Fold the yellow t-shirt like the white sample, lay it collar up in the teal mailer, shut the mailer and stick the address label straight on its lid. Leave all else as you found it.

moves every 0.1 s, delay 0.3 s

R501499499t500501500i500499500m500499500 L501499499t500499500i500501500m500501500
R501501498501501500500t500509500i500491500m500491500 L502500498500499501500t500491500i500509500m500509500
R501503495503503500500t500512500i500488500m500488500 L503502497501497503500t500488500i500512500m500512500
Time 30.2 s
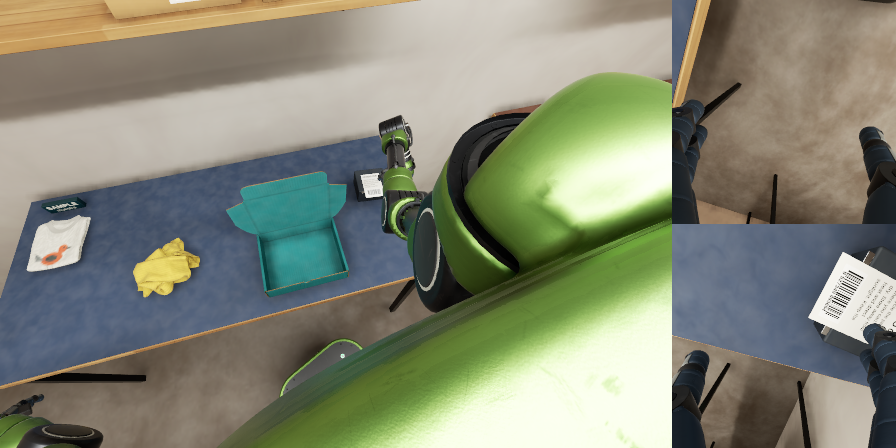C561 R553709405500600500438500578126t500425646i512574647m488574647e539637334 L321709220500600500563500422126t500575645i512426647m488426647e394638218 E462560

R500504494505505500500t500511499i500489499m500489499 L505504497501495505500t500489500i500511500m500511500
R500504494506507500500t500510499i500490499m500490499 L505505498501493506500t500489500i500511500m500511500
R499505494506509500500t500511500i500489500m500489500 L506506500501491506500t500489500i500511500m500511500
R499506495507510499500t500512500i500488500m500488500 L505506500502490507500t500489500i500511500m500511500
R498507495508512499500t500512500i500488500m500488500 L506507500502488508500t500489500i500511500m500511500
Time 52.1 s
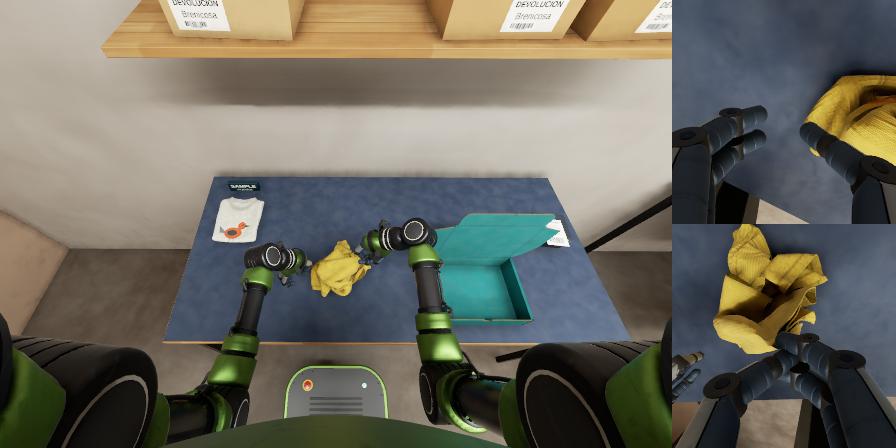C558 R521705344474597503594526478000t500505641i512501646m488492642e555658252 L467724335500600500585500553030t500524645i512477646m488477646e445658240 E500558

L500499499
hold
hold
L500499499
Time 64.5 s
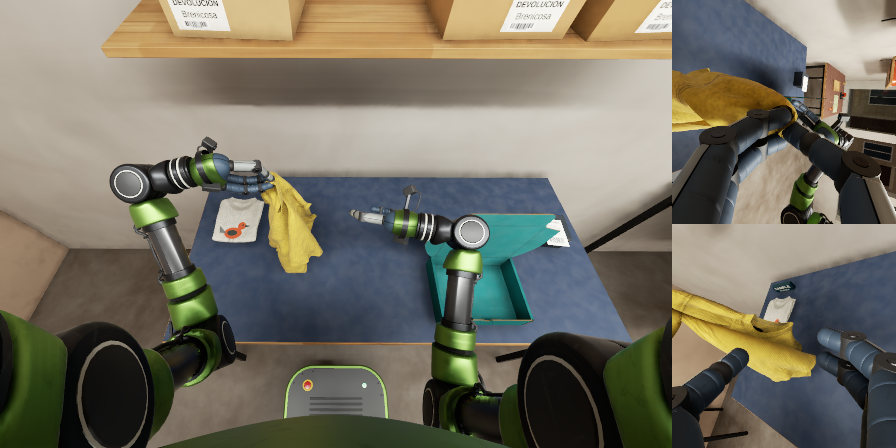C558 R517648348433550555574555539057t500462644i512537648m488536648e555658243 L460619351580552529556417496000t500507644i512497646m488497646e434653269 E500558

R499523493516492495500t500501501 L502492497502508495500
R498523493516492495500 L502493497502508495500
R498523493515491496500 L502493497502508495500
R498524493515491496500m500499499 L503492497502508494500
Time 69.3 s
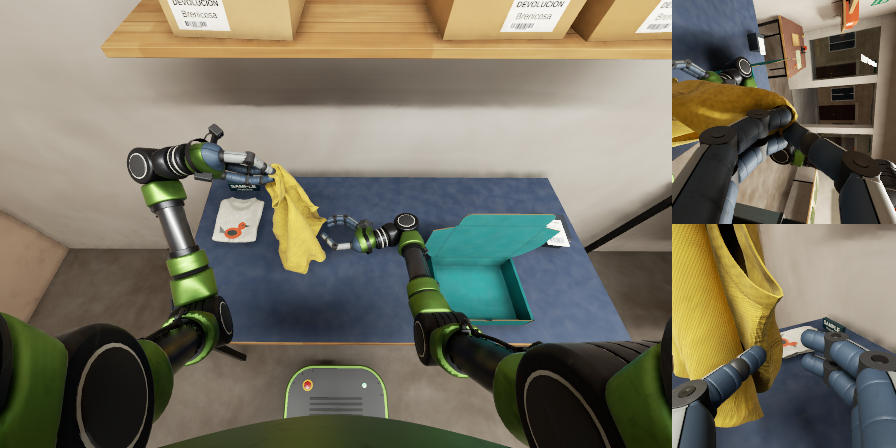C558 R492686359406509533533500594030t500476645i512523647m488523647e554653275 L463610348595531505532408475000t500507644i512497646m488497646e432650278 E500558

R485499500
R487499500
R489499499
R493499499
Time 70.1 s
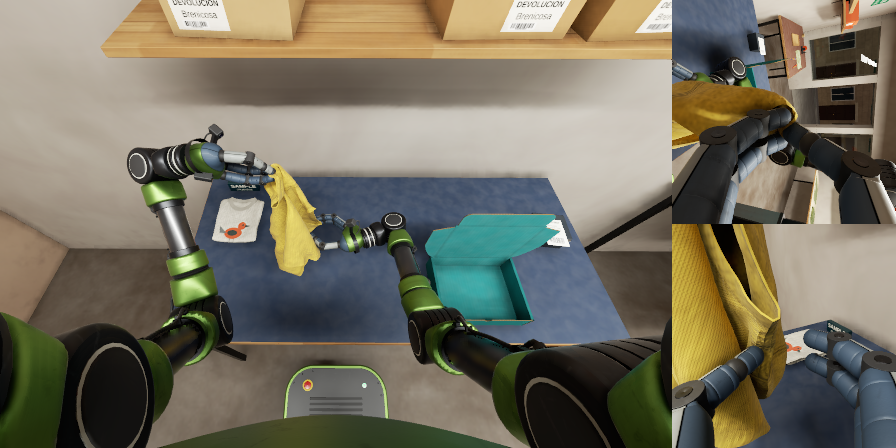C558 R483686359406509533533500594034t500474645i512525647m488525647e552652277 L463610348595531505532408475000t500507644i512497646m488497646e432650278 E500558

hold
hold
hold
hold
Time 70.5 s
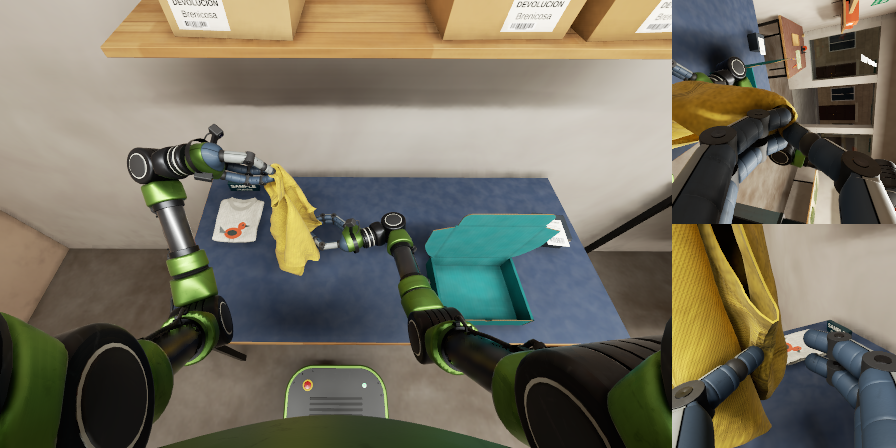C558 R483686359406509533533500594034t500474645i512525647m488525647e552652277 L463610348595531505532408475000t500507644i512497646m488497646e432650278 E500558

hold
hold
hold
hold
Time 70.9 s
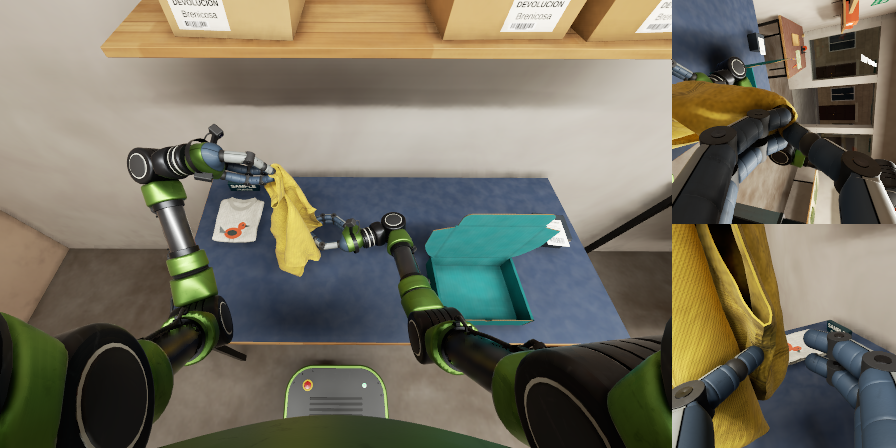C558 R483686359406509533533500594034t500474645i512525647m488525647e552652277 L463610348595531505532408475000t500507644i512497646m488497646e432650278 E500558

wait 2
R500498496500498500500
R500496494500497500500
R497495493500495500500
R494494495500494500500
R491495497500494500500
R489496499500495500500
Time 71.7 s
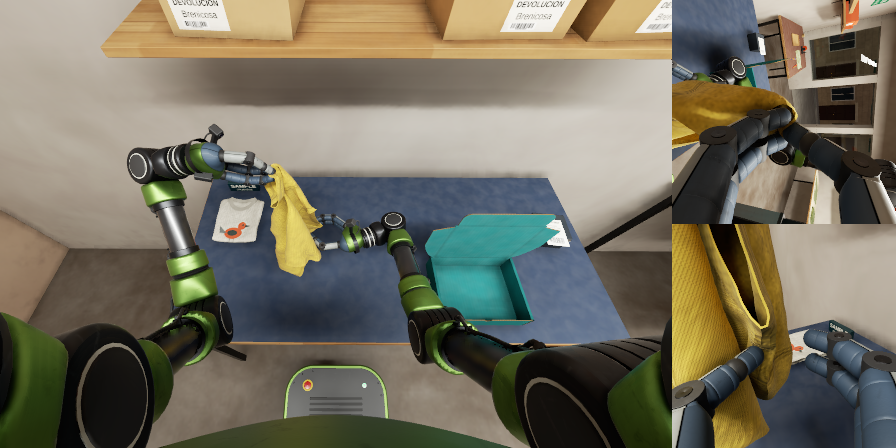C558 R483685359405509531531500595034t500474645i512525647m488525647e552652277 L463610348595531505532408475000t500507644i512497646m488497646e432650278 E500558

R489498500
R491499500500498500500
R495499499
hold
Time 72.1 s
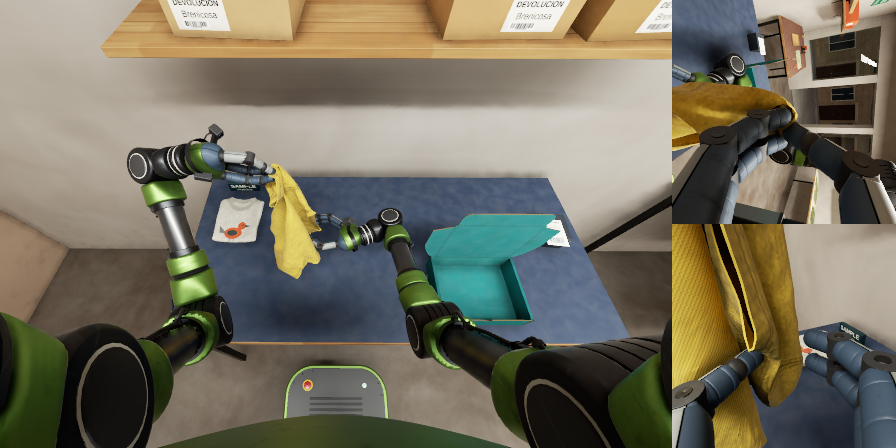C558 R479684357403509524524501597034t500474645i512525647m488525647e550651280 L463610348595531505532408475000t500507644i512497646m488497646e432650278 E500558

hold
hold
hold
hold
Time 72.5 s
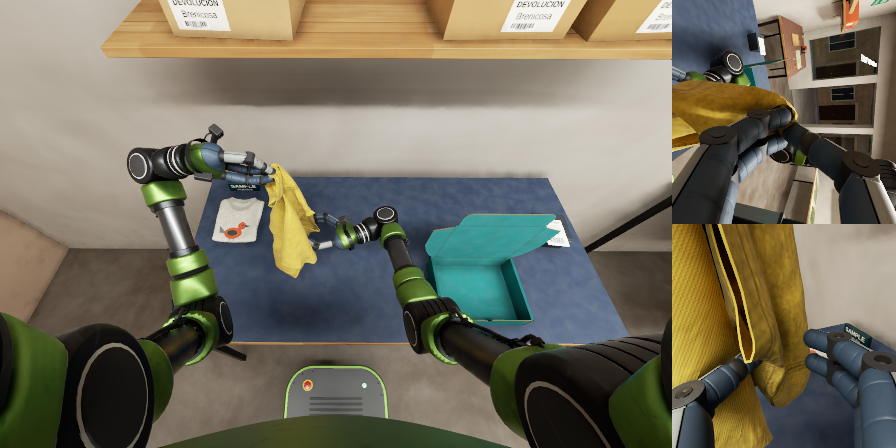C558 R477684358403509523523501597034t500474645i512525647m488525647e550650281 L463610348595531505532408475000t500507644i512497646m488497646e432650278 E500558

hold
hold
hold
hold
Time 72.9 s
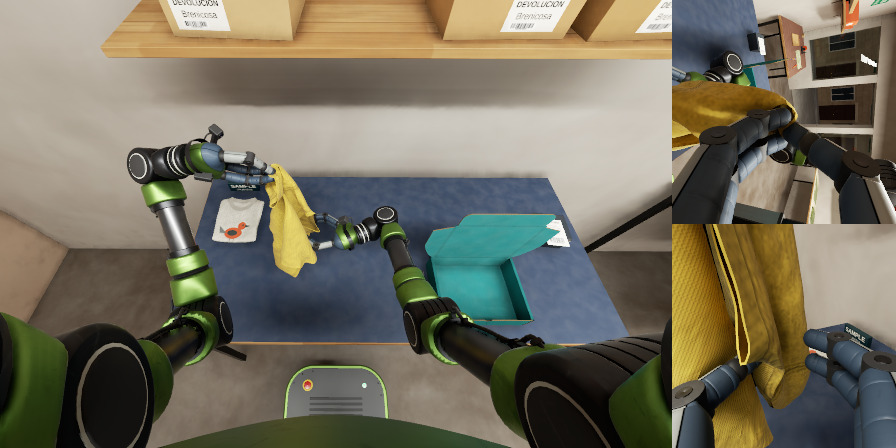C558 R477684358403509523523501597034t500474645i512525647m488525647e550650281 L463610348595531505532408475000t500507644i512497646m488497646e432650278 E500558

hold
hold
hold
hold
hold
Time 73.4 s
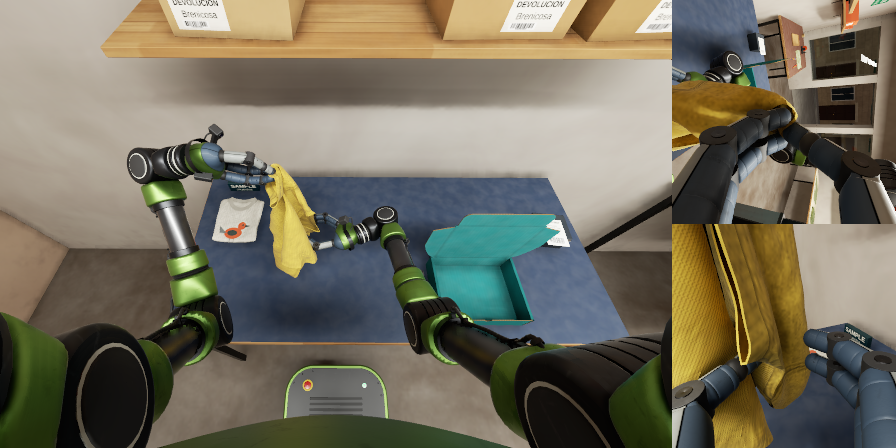C558 R477684358403509523523501597034t500474645i512525647m488525647e550650281 L463610348595531505532408475000t500507644i512497646m488497646e432650278 E500558

R500499498t500505500i500495500m500495500
R500499497
Rt500505500i500495500m500495500
R500499496t500505500i500495500m500495500
R500499496t500505500i500495500m500495500
R500499496t500505500i500495500m500495500
R500499496t500505500i500495500m500495500
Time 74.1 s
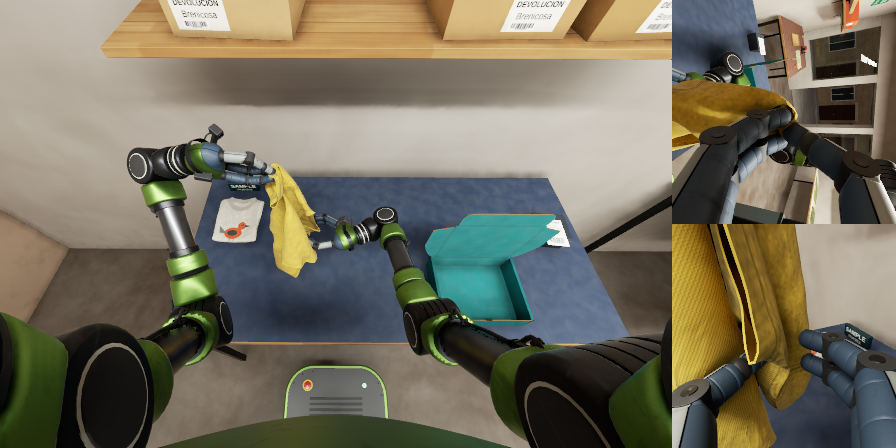C558 R477684357403509523523501597025t500479645i512520647m488521647e550651281 L463610348595531505532408475000t500507644i512497646m488497646e432650278 E500558

R500499496t500505500i500495500m500495500
Rt500505500i500495500m500494500
Rt500505500i500495500m500494500
Rt500505500i500494500m500494500
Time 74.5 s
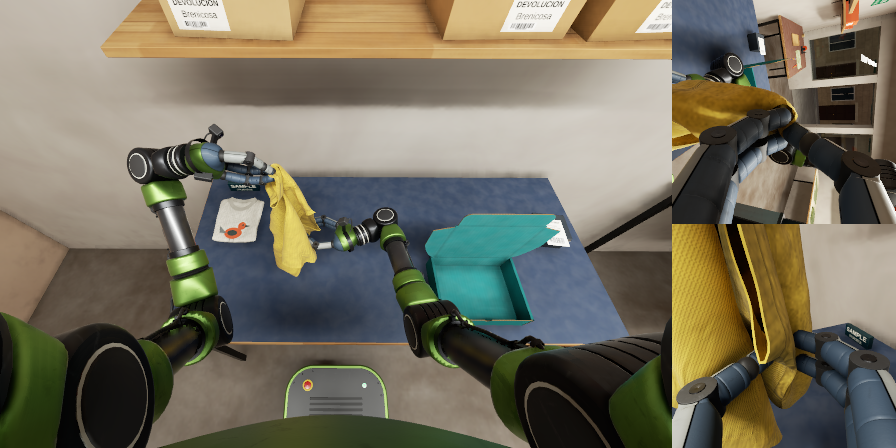C558 R477684356403509523523501597013t500485645i512515647m488515647e550651280 L463610348595531505532408475000t500507644i512497646m488497646e432650278 E500558

Rt500505500i500494500m500494500
Rt500505500i500494500m500494500
Rt500505500i500494500m500494500
Ri500493499m500494499
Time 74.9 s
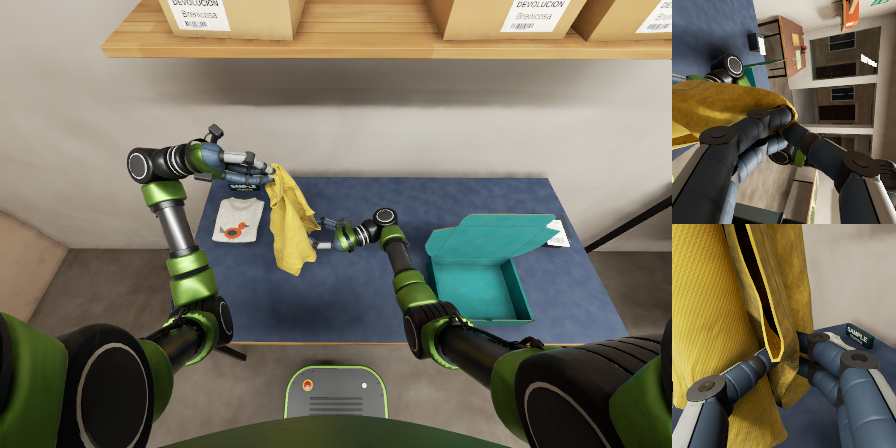C558 R477684356403509523523501597001t500491645i512509647m488508647e550651279 L463610348595531505532408475000t500507644i512497646m488497646e432650278 E500558

Rt500509496i500492496m500492496
Rt500516492i500487493m500486493
Rt500521489i500483492m500483492
Ri500483492
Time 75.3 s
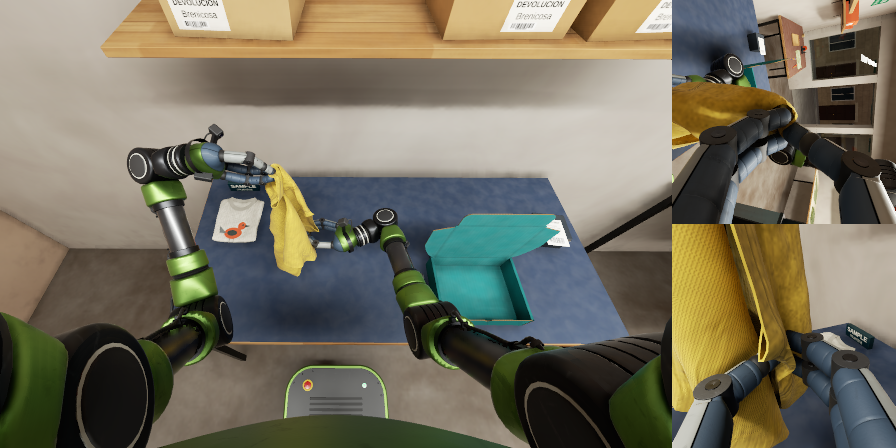C558 R477684356403509523523501597000t500492647i512506649m488506649e550651279 L463610348595531505532408475000t500507644i512497646m488497646e432650278 E500558

hold
hold
hold
hold
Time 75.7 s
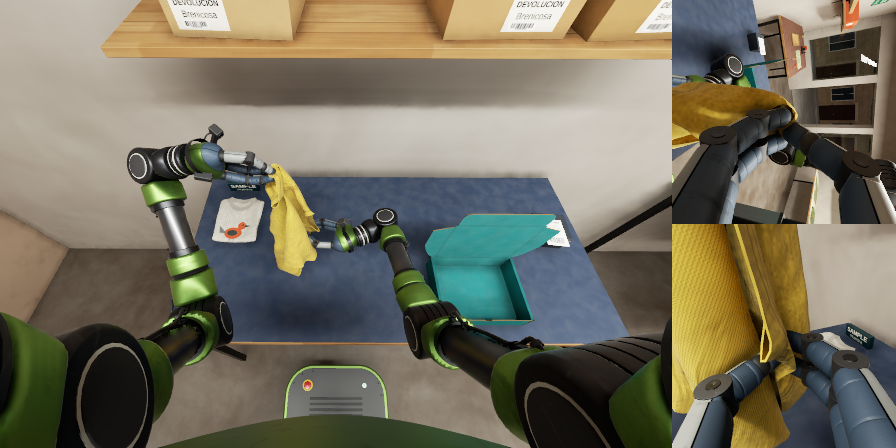C558 R477684356403509523523501597000t500493647i512506648m488504648e550651279 L463610348595531505532408475000t500507644i512497646m488497646e432650278 E500558

hold
hold
hold
hold
hold
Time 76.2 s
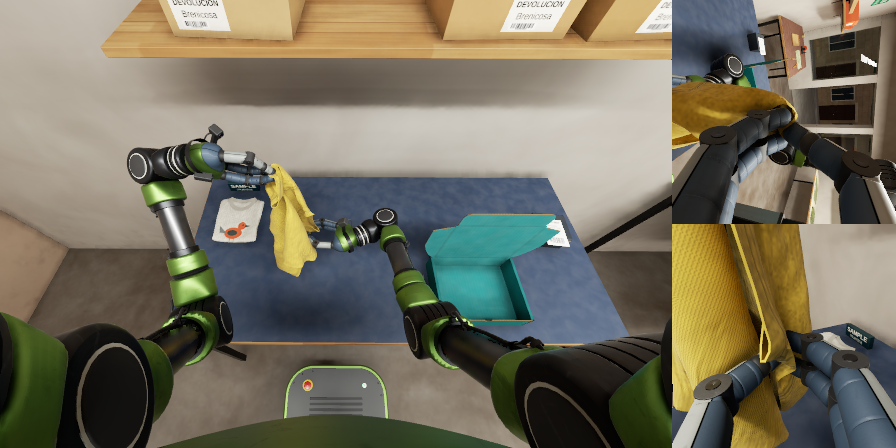C558 R477684356403509523523501597000t500493647i512506648m488504648e550651279 L463610348595531505532408475000t500507644i512497646m488497646e432650278 E500558

R501499499502500500500 L500499499502498500500
R502498500503500499500 L500499499504497501500
R504498500503500498500 L499500500506495502500
R505497500504501497500 L499500500507495503500
R506497500504501496500 L499500500509494504500
R506496501505502496500 L499500500510493505500
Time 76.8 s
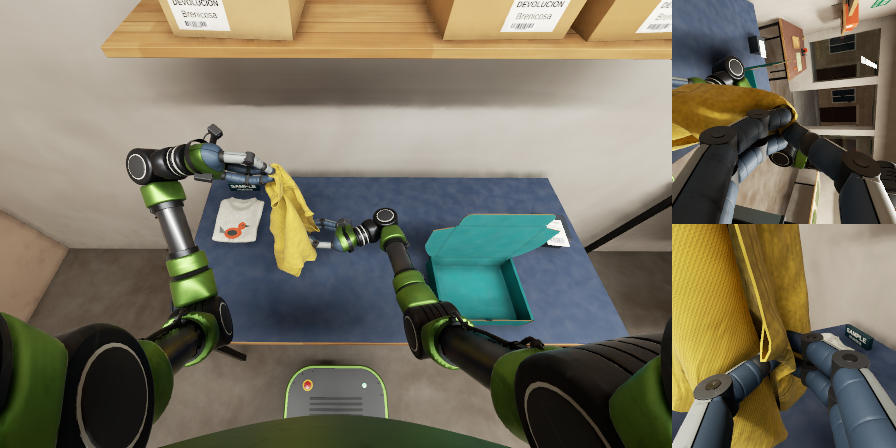C558 R477684356403509523523499597000t500493647i512506648m488504648e550651279 L463610348595532507532409474000t500507644i512497646m488497646e432650278 E500558

R507495502506502496500 L499500500511491505500
R508495502507502495500 L498500501512491506500
R509494502508502494500 L498500501514490506500
R510494502508502493500 L498500502515490507500
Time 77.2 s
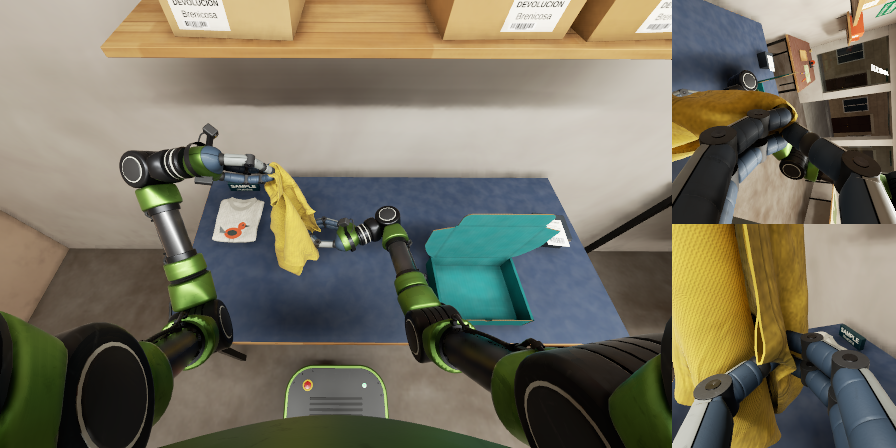C558 R479683356404512525524493597000t500493647i512506648m488504648e550652277 L462610349592535517539413468000t500507644i512497646m488497646e432651276 E500558

R510493503509503493500 L498501502516489508500
R511492503509503493500 L497501502517489508500
R511491503509503492500 L497502502517489509500
R511490503510503492500 L497502502517489509500
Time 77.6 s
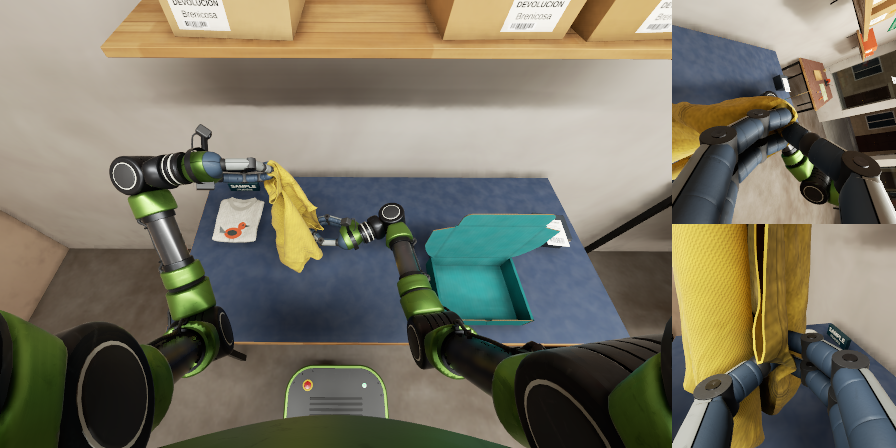C558 R482681358405516529526483595000t500493647i512506648m488504648e551653274 L461611350586538534549423460000t500507643i512497646m488497646e433652272 E500558

R511490503510503492500 L497502503517490510500
R511490503510504492500 L497502503517490510500
R512489503510504491500 L496503503517491511500
R512489503510504491500 L496503503516491511500
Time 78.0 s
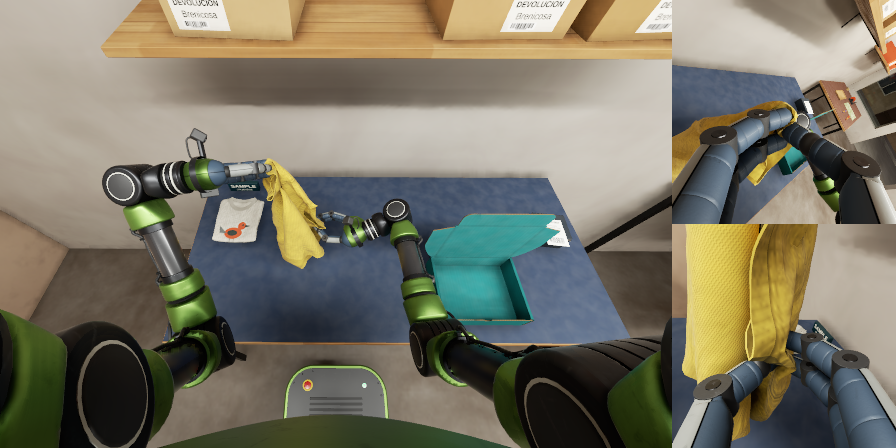C558 R485679360408521534527469591000t500493647i512506648m488504648e552654271 L460612352576538553563438454000t500507644i512498646m488497646e434654268 E500558

R512489503510504491500 L496503504516492512500
R511488503510505491500 L497503504516492512500
R511487503510505491500 L497503504516493513500
R511487503510505491500 L496503504516493513500
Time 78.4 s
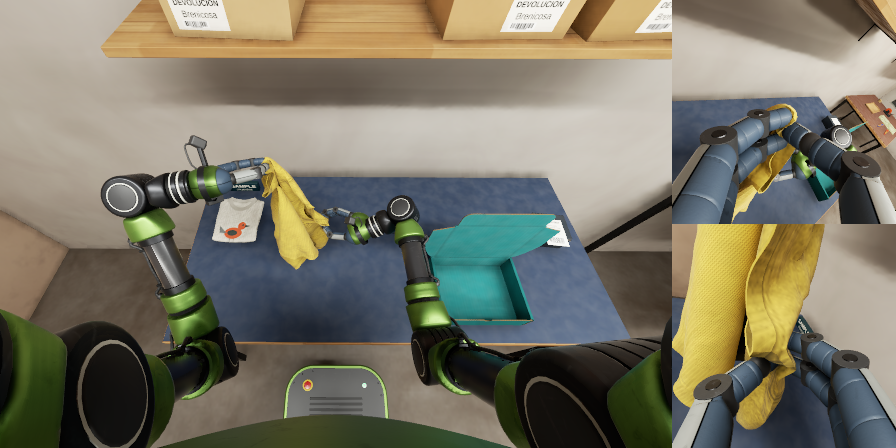C558 R489675361413526541527455585000t500493647i512506648m488504648e553655267 L458613354564535568576457451000t500507643i512498646m488497646e436655263 E500558

R511486503510505491500 L496503504516494514500
R511486503510505491500 L496504505516494514500
R510485503510505491500 L496504505516495515500
R510486503509505492500 L496504505514496514500
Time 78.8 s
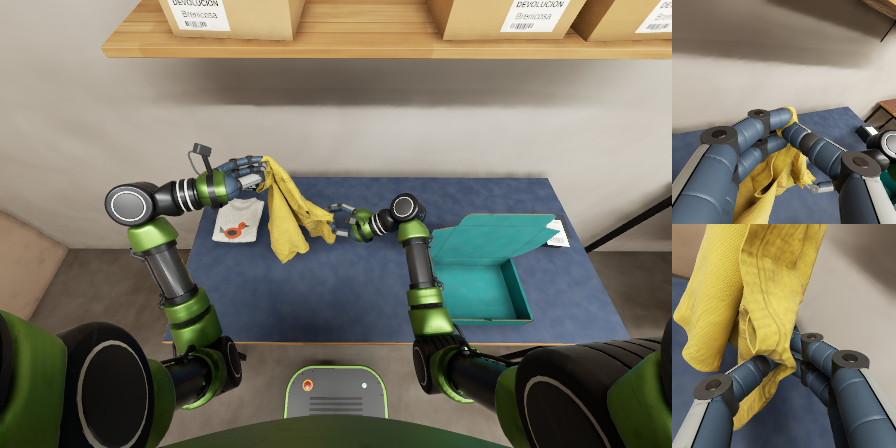C558 R494671363419530551526441576000t500493647i512506648m488504648e554656263 L456614356551529581586482452000t500507643i512498646m488497646e439657258 E500558

R507490502506503494500 L498502503510497510500
hold
L500500499
hold
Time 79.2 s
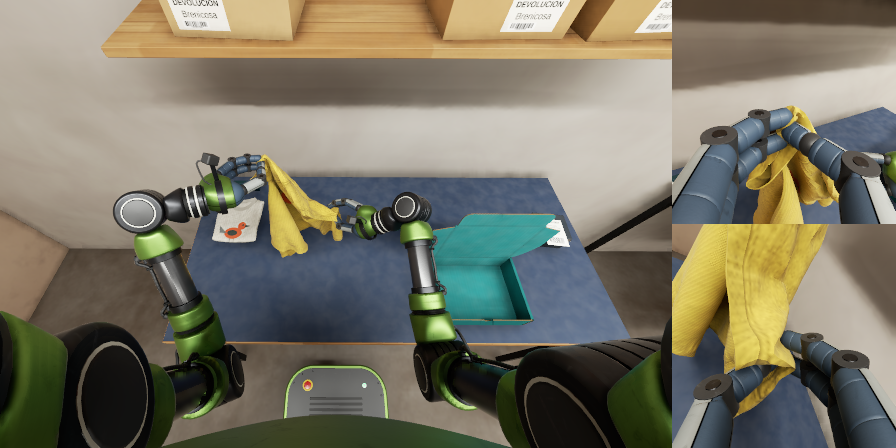C558 R497666365425531558524431568000t500493647i512506648m488504648e554657261 L454616359542522588590504456000t500507643i512498646m488497646e440657255 E500558

hold
R503494500503502498500 L499501500505499506500
R507489501507504495500 L497503503510498512500
R509485502509505492500 L496504505513497516500
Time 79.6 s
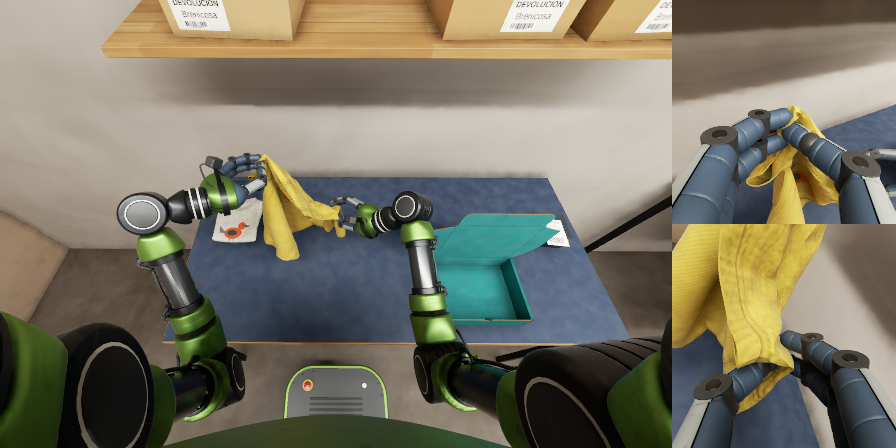C558 R498665365426532560523429566000t500493647i512506648m488504648e554657261 L454616359540520589590510458000t500507643i512498646m488497646e441657254 E500558

R510484502509505491500 L495504505513498517500
R509483503509505492500 L496504505513498517500
R509482503509505492500 L495505505513499518500
R509482503509505493500 L495505505512499518500
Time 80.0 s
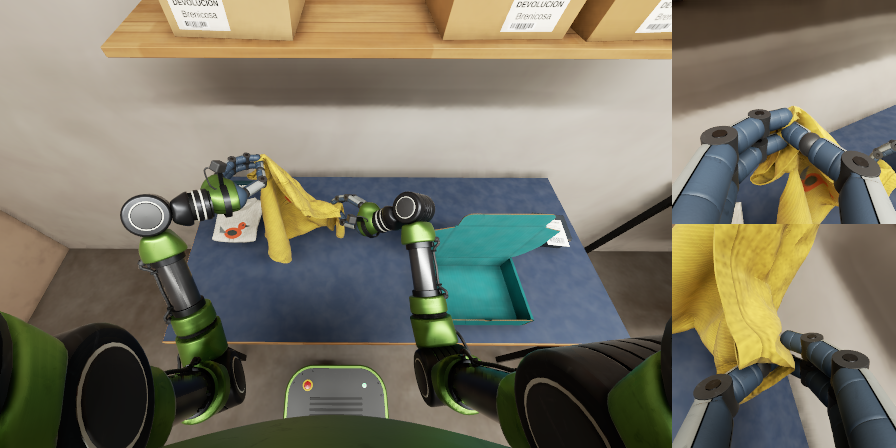C558 R500663366430532564521423561000t500493647i512506648m488504648e554657259 L453617360536516592589524461000t500507643i512498646m488497646e441657253 E500558

R509481502509505493500 L495505505512499518500
R509481502509505493500 L495505505511500518500
R509480502509505493500 L495505505511500519500
R508481502509506493500 L495504506510501520500
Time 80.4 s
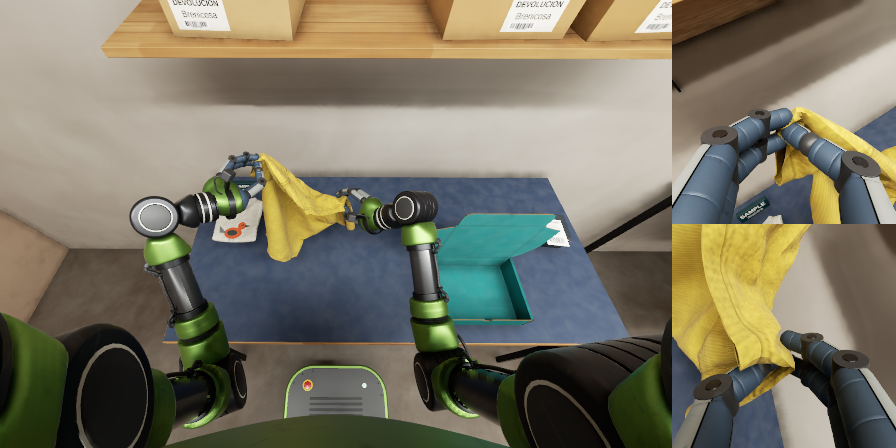C558 R503657368437531571517415551000t500493647i512506648m488504648e554657258 L451619363532509594582548468000t500506643i512498646m488497646e442658251 E500558

R508480503509506493500 L495504506510501520500
R508480503509505494500 L495504506509502520500
R508479503509505494500 L495505505509502519500
R507479502509505494500 L495505505509503520500
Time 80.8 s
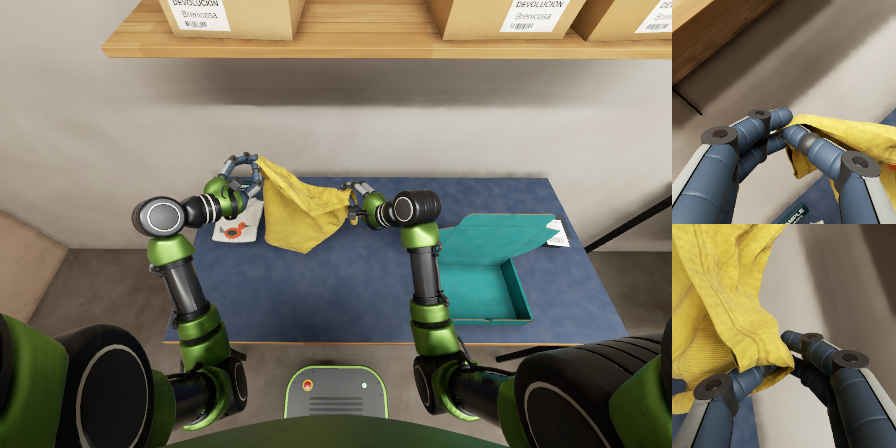C558 R506650369444527578512409540000t500493647i512506648m488504648e553657257 L449621365530504595568569475000t500506643i512498646m488497646e442658251 E500558

R507478501509505494500 L495505505508503520500
R507478501508505495500 L495505505508503520500
R507479502508505495500 L495505505507503519500
R506480502508505495500 L496504504506503518500
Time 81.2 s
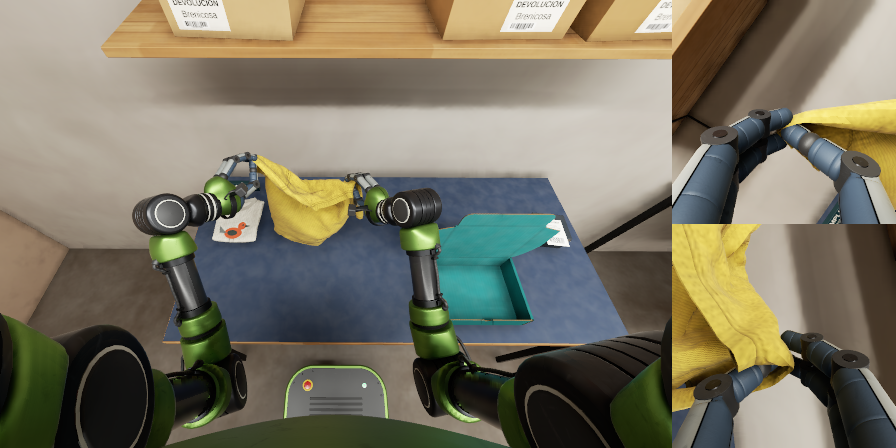C558 R509643371451522585507405529000t500493647i512506648m488504648e553657256 L447622368533501595548586482000t500506643i512498646m488497646e442657252 E500558

R505482502507504496500 L496504504505503517500
R504483501506504497500 L496503503505503515500
R504484501506504497500 L497503503504503514500
R504486500505503497500 L497502503503502512500
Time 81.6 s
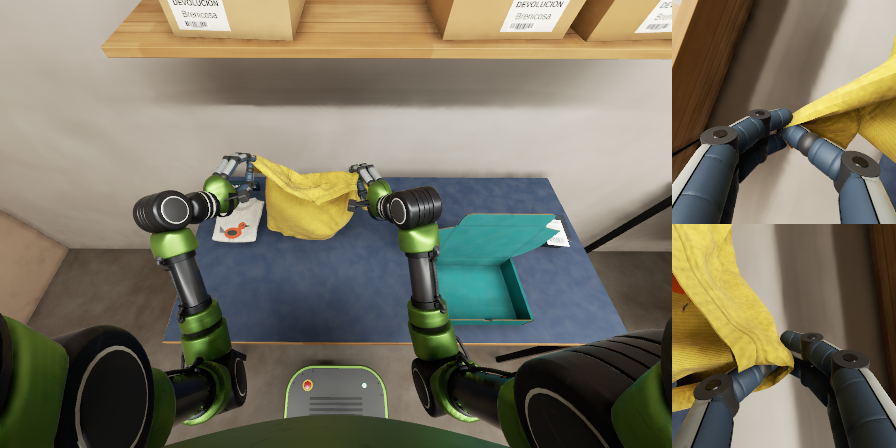C558 R512634372459516590502402518000t500493647i512506648m488504648e553657257 L445624370536502593523597489000t500506643i512498646m488497646e442657254 E500558

R503488500504502497500 L498502502503502511500
R503490500504502498500 L498502501503502509500
R502491500503502499500 L499501501502502508500
R502494499
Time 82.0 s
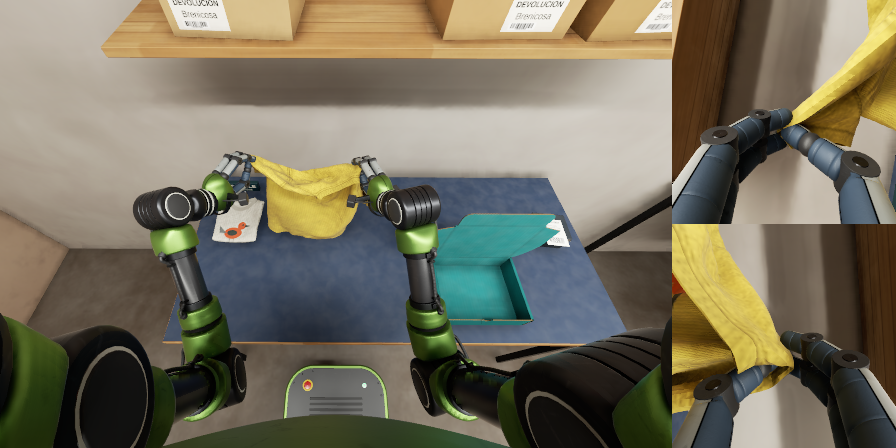C558 R513630373463512592499401512000t500493647i512506648m488504648e552657257 L444626371539504592508599493000t500506643i512498646m488497646e442657255 E500558

hold
hold
hold
hold
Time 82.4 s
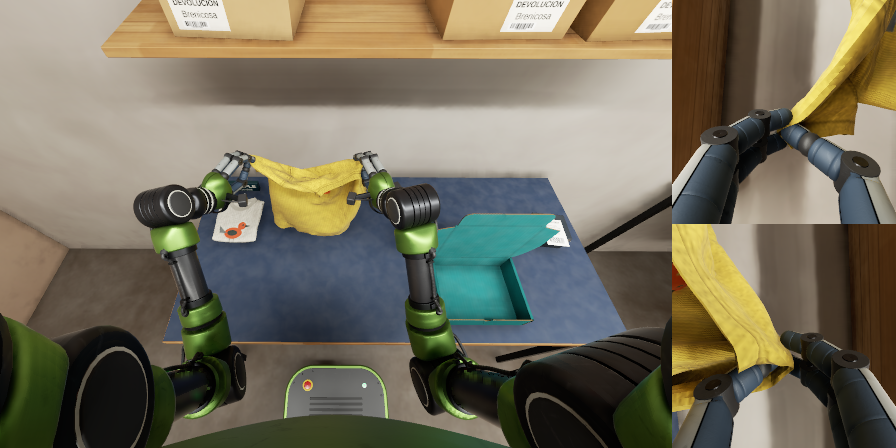C558 R514627373465509593498400509000t500493647i512506648m488504648e552657257 L443626372541506591498600495000t500506643i512498646m488497646e441657256 E500558

hold
hold
L500500499
hold
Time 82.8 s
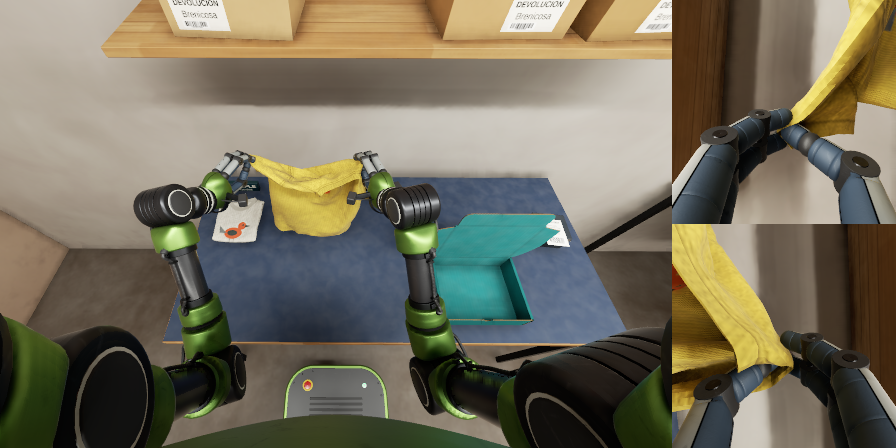C558 R514626373465509593498400509000t500493647i512506648m488504648e552657257 L443626372541506591498600495000t500506643i512498646m488497646e441657256 E500558

hold
hold
hold
hold
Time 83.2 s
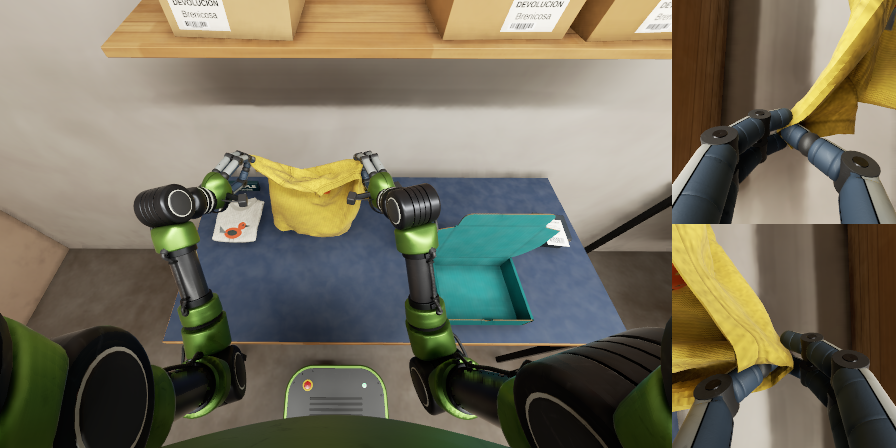C558 R514627373465509593498400509000t500493647i512506648m488504648e552657257 L443627372541506591498600495000t500506643i512498646m488497646e441657256 E500558

hold
hold
hold
R501499504 L500500504
R501499510501500500500 L500502510
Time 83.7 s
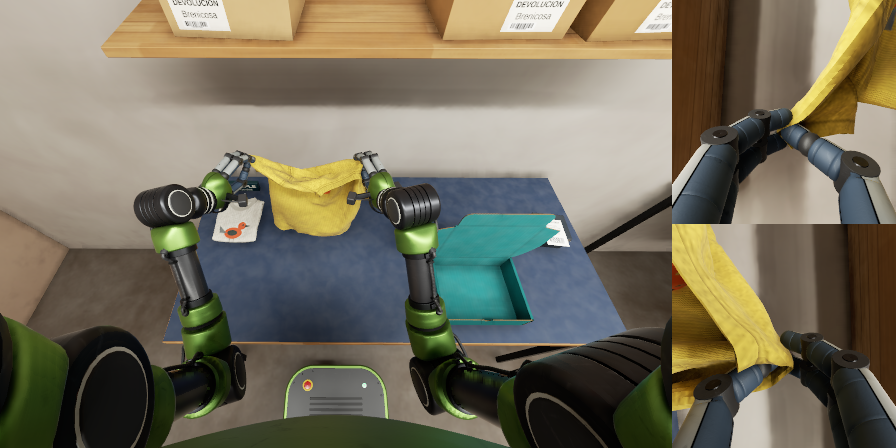C558 R514627373465509593498400509000t500493647i512506648m488504648e552657257 L443627372541506591498600495000t500506643i512498646m488497646e441657256 E500558

R501499517501501500500 L500504517
R501500521 L500505521
R501500525 L500507525
R502500528501502500500 L500507528
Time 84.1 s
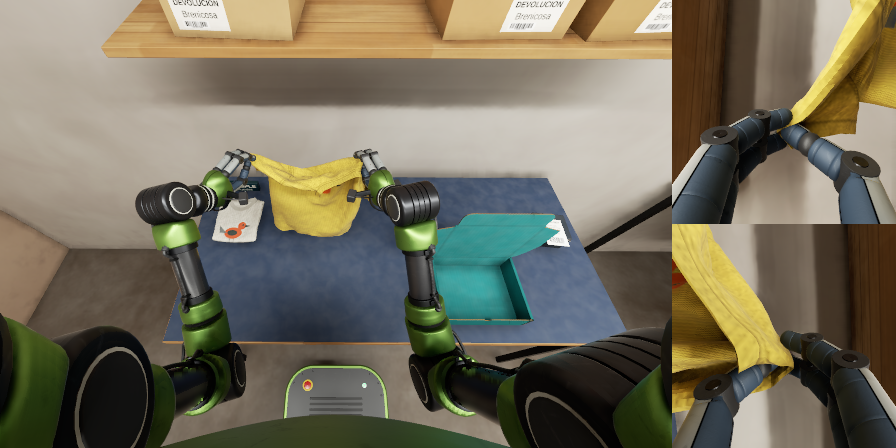C558 R514626376465508593498400508000t500493647i512506648m488504648e552657259 L443627375541505591498600495000t500506643i512498646m488497646e441657257 E500558

R502500532 L501509531
R502501535501502500500 L501510535
R502501538501502500500 L500513538
R502502541501503500500 L500515541
